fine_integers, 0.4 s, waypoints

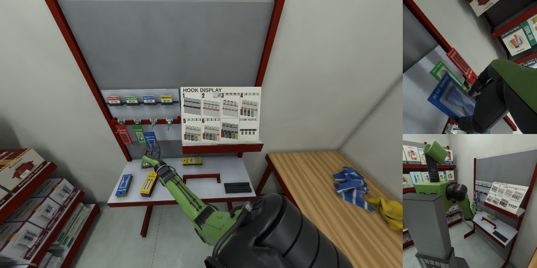R 709 -253 307, 73 -59 33, 63 77 -1, 25, tips 14 19 124, 15 74 125, 6 45 63, -10 43 56. Base. Head -44 38. Camera 112 -61 832, 56 -55 -62, -70 -71 0
70940,-25250,30722,4111,11899,-6040,2533,1386,1897,12418,1506,7371,12544,638,4488,6267,-986,4313,5575,0,0,0,-7753,6642

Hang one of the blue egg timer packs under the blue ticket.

73173,-27207,30290,4358,11977,-5946,986,1527,2900,12252,1609,6348,12362,635,4490,6259,-986,4321,5578,-2,0,3,-7737,6647
